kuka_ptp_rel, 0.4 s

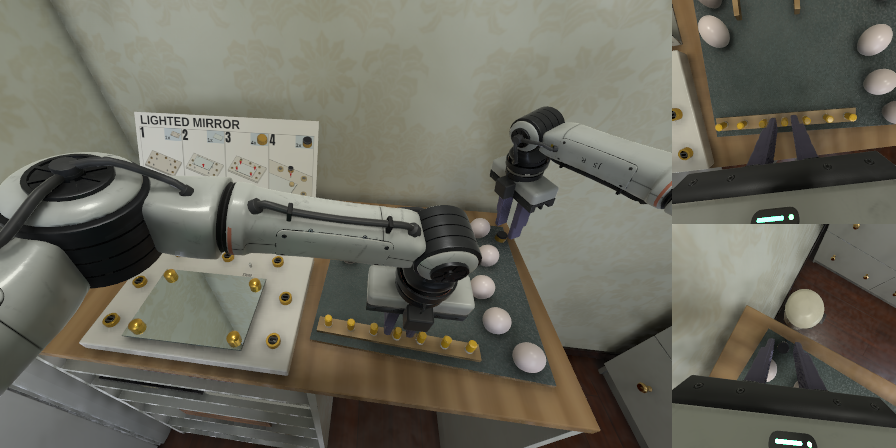R joints 76 55 -79 67 -112 88 101, 539 -508 873, 1 -26 -97, -100 -3 0, 36. L joints 91 -16 -101 84 84 -78 -97, 349 -165 877, 13 -4 -99, -31 -95 0, 26. Torso joints 368. Base. Head -11 44. Camera 150 -16 1341, 71 -14 -70, -19 -98 0

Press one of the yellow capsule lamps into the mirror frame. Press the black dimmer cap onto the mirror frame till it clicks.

R: PTP_REL {A1 -2.74, A2 -1.12, A3 -0.97, A4 -1.86, A5 -0.35, A6 -3.77, A7 0.41}
L: PTP_REL {A1 -2.42, A2 -0.60, A3 -2.29, A4 -1.32, A5 -1.84, A6 1.81, A7 0.06}
SET_torso({t1 4.6})
